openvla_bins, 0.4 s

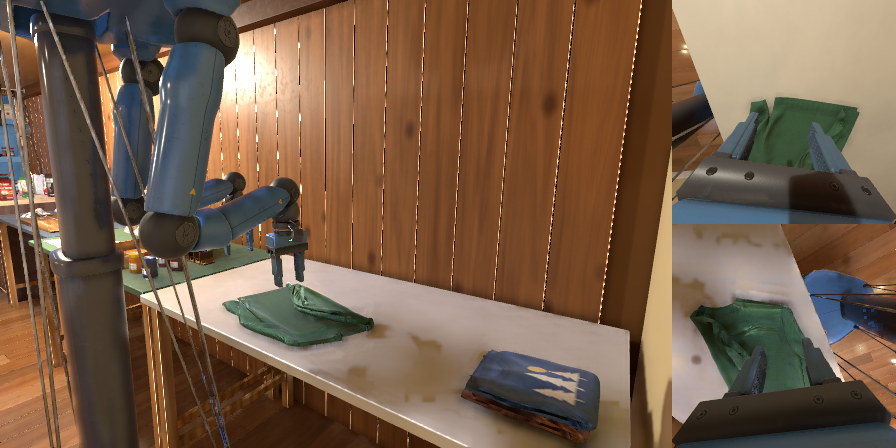R -120 142 962, 3 98 19, -81 14 -57, 50. L -329 85 1271, 2 98 20, 81 -13 58, 69. Base. Camera 482, 0 -98 -17

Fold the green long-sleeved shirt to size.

91 153 154 128 128 130 137 124 160 115 127 128 129 204 128 128 128
